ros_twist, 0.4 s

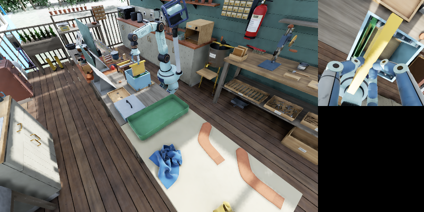R 381 58 315, 3 8 -100, -4 -100 -8, 13, tips 0 -23 147, 8 8 143, -4 8 144. Base. Camera 1000 1305 984, -41 -58 -70, -79 61 -5

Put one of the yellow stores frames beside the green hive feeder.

twist: {linear: {x: 0.002, y: -0.001, z: -0.161}, angular: {x: 0.00, y: 0.00, z: 0.00}}
gripper: {position: 0.000}
thumb: {thumb_x: 0.000, thumb_y: 0.000, thumb_z: 0.000}
index: {index_x: 0.000, index_y: 0.000, index_z: 0.000}
middle: {middle_x: 0.000, middle_y: 0.000, middle_z: 0.000}
cmd_vel: {linear: {x: 0.000, y: 0.000}, angular: {z: 0.000}}
